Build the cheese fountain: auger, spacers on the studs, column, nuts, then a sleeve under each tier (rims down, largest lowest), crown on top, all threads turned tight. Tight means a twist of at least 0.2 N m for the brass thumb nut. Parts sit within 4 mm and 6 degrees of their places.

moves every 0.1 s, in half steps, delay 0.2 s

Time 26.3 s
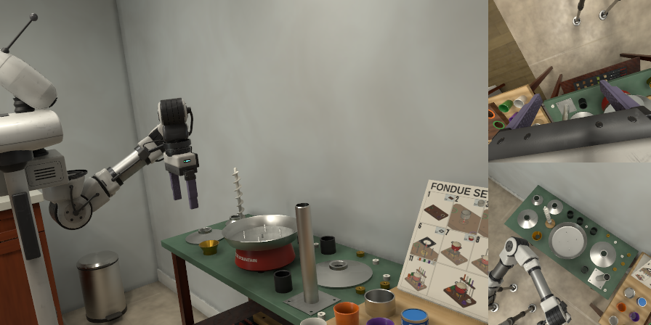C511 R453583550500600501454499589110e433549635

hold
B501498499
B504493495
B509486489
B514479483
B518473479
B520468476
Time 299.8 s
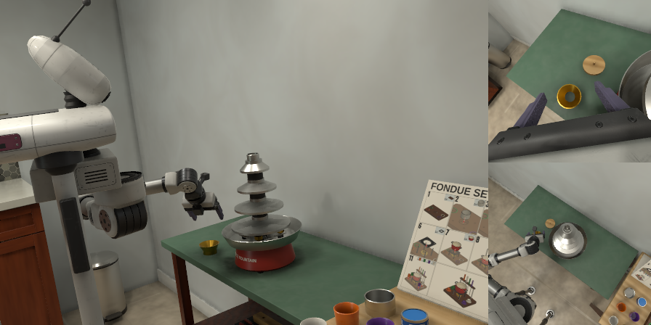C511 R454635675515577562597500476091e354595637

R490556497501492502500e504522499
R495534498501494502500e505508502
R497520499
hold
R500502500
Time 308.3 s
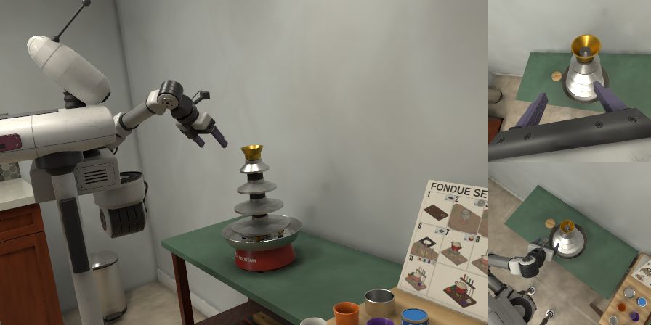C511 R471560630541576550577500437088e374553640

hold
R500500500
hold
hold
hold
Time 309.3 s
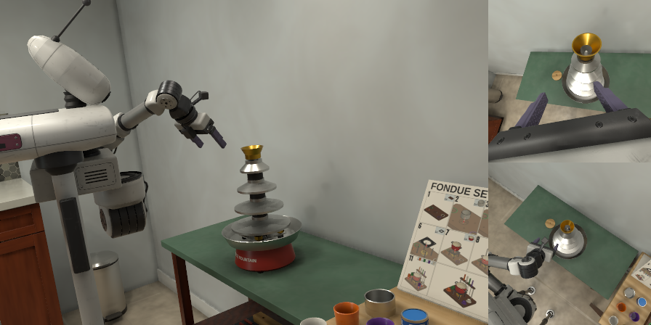C511 R470560630541576550578500437088e373553640

hold
hold
hold
hold
hold
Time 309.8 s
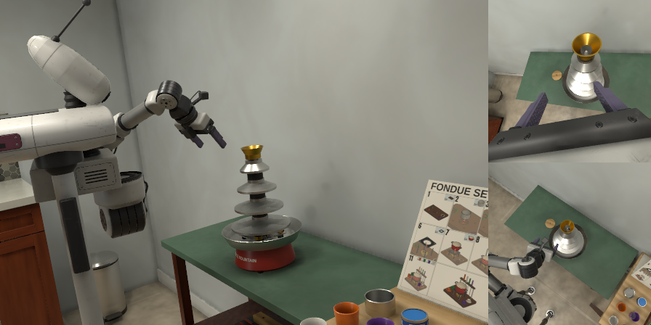C511 R470560630541576550578500437088e373553640

done
